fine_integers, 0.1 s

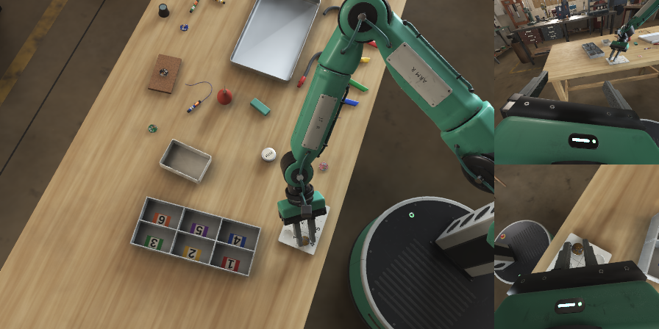R 399 -411 758, 32 63 -71, 89 -45 1, 25. L 455 88 972, 38 -90 -21, -90 -31 -31, 110. Base. Camera 709 -393 1945, -27 -21 -94, -73 69 5
39916,-41086,75826,-21959,-13609,-9190,2459,45494,8783,97208,15437,-14331,15569,11000,0,0,0

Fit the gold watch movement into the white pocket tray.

39977,-41050,75577,-21959,-13609,-9192,1879,45495,8781,97204,15427,-14329,15582,11000,-4,2,2
